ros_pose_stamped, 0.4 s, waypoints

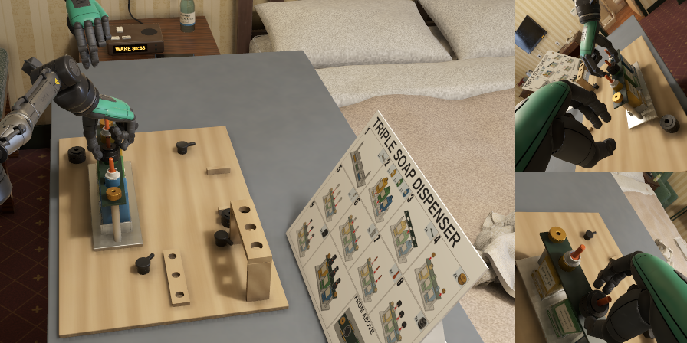R 497 25 143, 1 1 -100, 81 59 1, 39, tips 15 20 124, 24 74 125, 6 74 125, -10 40 66, -21 39 60. L 472 281 202, 13 -27 -96, -16 94 -28, 20, tips 15 -29 125, 24 -64 125, 6 -64 126, -10 -40 66, -21 -39 59. Base. Camera 483 -1174 902, 20 80 -56, 98 -22 4
right_pose: {position: {x: 0.4971, y: 0.0250, z: 0.1426}, orientation: {x: -0.455, y: -0.890, z: -0.006, w: 0.000}}
right_gripper: {position: 0.0386}
right_thumb: {thumb_x: 0.0146, thumb_y: 0.0203, thumb_z: 0.1244}
right_index: {index_x: 0.0235, index_y: 0.0738, index_z: 0.1252}
right_middle: {middle_x: 0.0059, middle_y: 0.0740, middle_z: 0.1254}
right_ring: {ring_x: -0.0097, ring_y: 0.0402, ring_z: 0.0659}
right_little: {little_x: -0.0210, little_y: 0.0387, little_z: 0.0597}
left_pose: {position: {x: 0.4722, y: 0.2813, z: 0.2016}, orientation: {x: -0.090, y: 0.985, z: -0.140, w: 0.051}}
left_gripper: {position: 0.0203}
left_thumb: {thumb_x: 0.0151, thumb_y: -0.0291, thumb_z: 0.1246}
left_index: {index_x: 0.0241, index_y: -0.0644, index_z: 0.1253}
left_middle: {middle_x: 0.0062, middle_y: -0.0644, middle_z: 0.1258}
left_ring: {ring_x: -0.0100, ring_y: -0.0400, ring_z: 0.0660}
left_little: {little_x: -0.0211, little_y: -0.0393, little_z: 0.0592}
base: {forward: 0.0000, left: 0.0000, turn_left: 0.000}

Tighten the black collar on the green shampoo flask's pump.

right_pose: {position: {x: 0.4938, y: 0.0251, z: 0.1418}, orientation: {x: -0.457, y: -0.890, z: -0.004, w: -0.001}}
right_gripper: {position: 0.0350}
right_thumb: {thumb_x: 0.0146, thumb_y: 0.0233, thumb_z: 0.1244}
right_index: {index_x: 0.0235, index_y: 0.0718, index_z: 0.1252}
right_middle: {middle_x: 0.0059, middle_y: 0.0710, middle_z: 0.1254}
right_ring: {ring_x: -0.0098, ring_y: 0.0403, ring_z: 0.0655}
right_little: {little_x: -0.0208, little_y: 0.0386, little_z: 0.0598}
left_pose: {position: {x: 0.4719, y: 0.2814, z: 0.2017}, orientation: {x: -0.090, y: 0.985, z: -0.140, w: 0.051}}
left_gripper: {position: 0.0201}
left_thumb: {thumb_x: 0.0151, thumb_y: -0.0289, thumb_z: 0.1246}
left_middle: {middle_x: 0.0062, middle_y: -0.0643, middle_z: 0.1258}
left_ring: {ring_x: -0.0100, ring_y: -0.0400, ring_z: 0.0662}
left_little: {little_x: -0.0216, little_y: -0.0393, little_z: 0.0587}
base: {forward: 0.0000, left: 0.0002, turn_left: 0.000}
